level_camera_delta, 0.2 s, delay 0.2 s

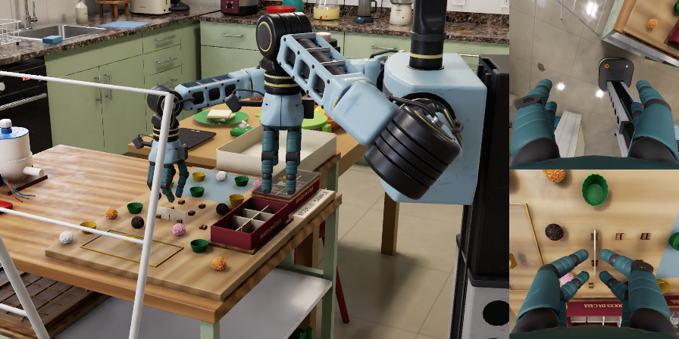R -201 621 1602, 0 100 1, 45 0 89, 15, tips 18 -15 131, 19 16 131, -19 15 131, -19 -15 131. L 45 395 1116, 0 100 0, 11 0 99, 112, tips 19 66 131, 19 -66 131, -19 -66 131, -19 66 131. Base. Camera 708, 0 33 94, 100 0 0

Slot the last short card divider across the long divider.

R500524500500500500501t500499500i500500500m500501500r500500499 L500500500500500500500 B500500500
